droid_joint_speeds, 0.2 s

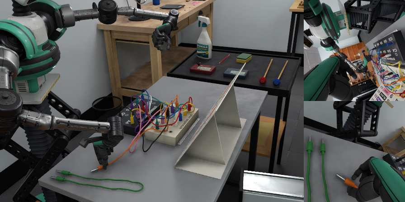R joints 45 71 -67 94 109 -81 -109, 322 -321 822, -6 -3 -100, -55 84 1, 8, tips 15 30 125, 15 63 125, 6 44 74, -10 40 66, -21 39 60. L joints 96 30 -120 30 0 110 -5, 562 202 1075, 26 -86 -43, 95 30 -1, 8, tips 15 -30 124, 15 -63 125, 6 -43 74, -10 -40 66, -22 -39 59. Torso joints 313. Base. Camera 580 -1249 1550, -6 89 -46, 100 3 -7

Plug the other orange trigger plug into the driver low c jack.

[-0.04, -0.05, -0.02, -0.04, -0.05, 0.04, -0.05, 0.91, 0.000, 0.000, 0.000, 0.000, 0.000, 0.000, 0.000, 0.000, 0.000, 0.000, 0.000, 0.000, 0.000, 0.000, 0.000, 0.01, 0.01, 0.00, 0.03, 0.00, -0.01, 0.00, 0.91, 0.000, 0.000, 0.000, 0.000, 0.000, 0.000, 0.000, 0.000, 0.000, 0.000, 0.000, 0.000, 0.000, 0.000, 0.000, 0.000, 0.000, 0.000, 0.00]
